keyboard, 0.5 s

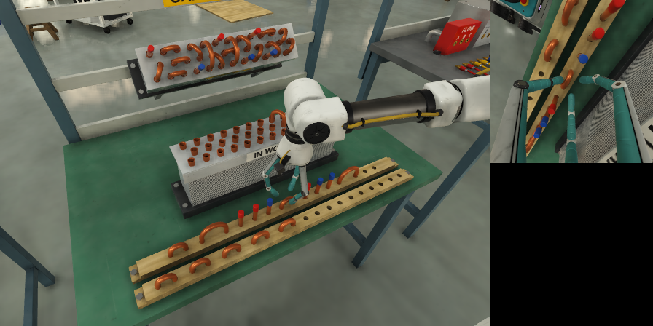R 127 592 480, 0 100 0, -46 0 89, 38, tips 0 -25 200, 22 13 199, -22 13 200. Base. Camera 620, 2 70 71, 100 -2 0

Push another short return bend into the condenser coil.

> f2 x2 thumb 0 3 0 index -2 -1 0 middle 3 -1 0
